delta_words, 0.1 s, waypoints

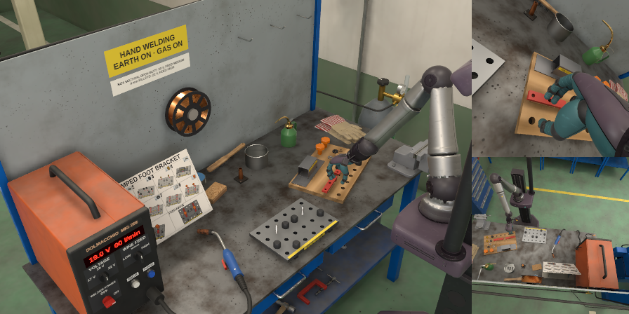R 365 1228 1597, 0 100 -1, -68 0 73, 35, tips 15 21 124, 24 72 125, 6 72 125, -10 40 66, -21 39 59. Base. Camera 1332, -3 57 82, 100 5 0

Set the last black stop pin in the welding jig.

R right 50 away 78 tipaway 0 open 1t500499500i501501500m500501500r500500500l500500499 B500500500
